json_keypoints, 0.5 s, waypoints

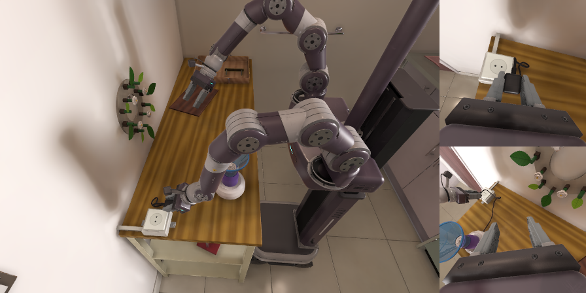R 550 -135 338, 50 50 -71, 71 -70 1, 60. L 606 230 121, 71 -7 -70, -2 -100 8, 35. Base. Camera 368 608 897, 6 -66 -75, -100 -7 -1
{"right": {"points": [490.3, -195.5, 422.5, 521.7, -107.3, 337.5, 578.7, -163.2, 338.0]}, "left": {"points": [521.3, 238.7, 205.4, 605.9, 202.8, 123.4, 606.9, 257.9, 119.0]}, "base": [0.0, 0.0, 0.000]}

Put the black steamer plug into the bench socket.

{"right": {"points": [490.3, -195.4, 423.2, 521.5, -107.3, 338.0, 578.6, -163.3, 338.6]}, "left": {"points": [524.0, 240.2, 199.8, 608.1, 218.4, 113.9, 607.7, 263.8, 114.0]}, "base": [-0.1, -0.1, 0.000]}
